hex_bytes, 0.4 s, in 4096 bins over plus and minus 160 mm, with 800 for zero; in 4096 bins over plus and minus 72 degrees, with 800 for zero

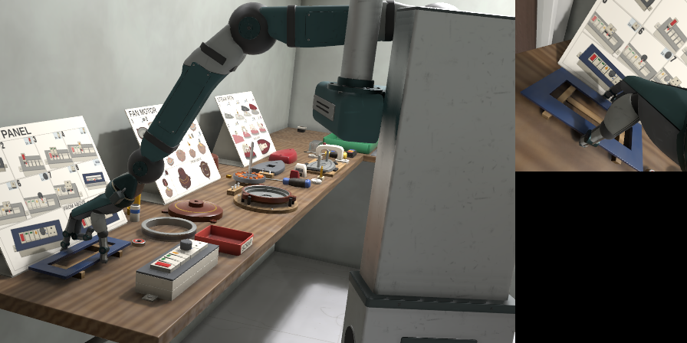R -328 481 1201, -5 99 -13, -94 0 33, 58, tips 15 -3 125, 15 97 126, 6 44 71. Base. Camera 504, 2 22 98, 100 -10 0

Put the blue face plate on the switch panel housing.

8198047618008008008C68008008008008008008008017C9800800800
